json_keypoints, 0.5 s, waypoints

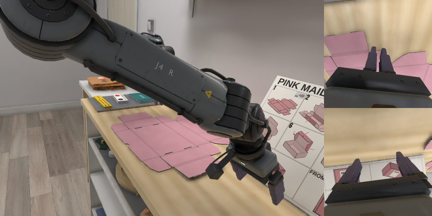R 344 -386 54, 50 4 -87, -9 100 -1, 90. L 378 209 64, -3 6 -100, 97 -24 -4, 13. Base. Camera -92 -693 402, 45 83 -34, 89 -46 6
{"right": {"points": [284.1, -390.9, 157.7, 348.9, -441.0, 54.3, 339.3, -331.8, 53.5]}, "left": {"points": [382.0, 202.6, 183.4, 394.1, 205.4, 62.9, 362.3, 213.2, 64.3]}, "base": [0.0, 0.0, 0.000]}

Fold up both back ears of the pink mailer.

{"right": {"points": [324.5, -463.7, 135.5, 390.5, -515.8, 33.8, 385.3, -406.3, 33.5]}, "left": {"points": [382.0, 202.8, 183.2, 394.1, 205.6, 62.8, 362.4, 213.5, 64.2]}, "base": [0.1, 0.2, 0.000]}
